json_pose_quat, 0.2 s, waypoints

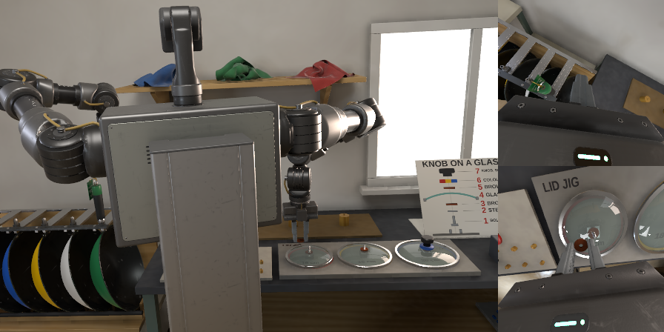R 360 -367 893, 0 0 -100, -20 -98 0, 25. L 632 200 1168, 70 1 -71, 1 -100 0, 0. Base. Camera -861 88 1497, 94 -22 -26, -24 -97 -5
{"right": {"position": [0.360, -0.367, 0.893], "rotation": [0.000, -0.995, 0.102, 0.002], "gripper": 0.025}, "left": {"position": [0.632, 0.200, 1.168], "rotation": [0.003, -0.925, -0.002, -0.380], "gripper": 0.000}, "base": [0.000, 0.000, 0.000]}

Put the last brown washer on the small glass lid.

{"right": {"position": [0.355, -0.395, 0.881], "rotation": [-0.003, -0.995, 0.102, 0.002], "gripper": 0.021}, "left": {"position": [0.632, 0.201, 1.168], "rotation": [0.001, -0.927, 0.001, -0.375]}}
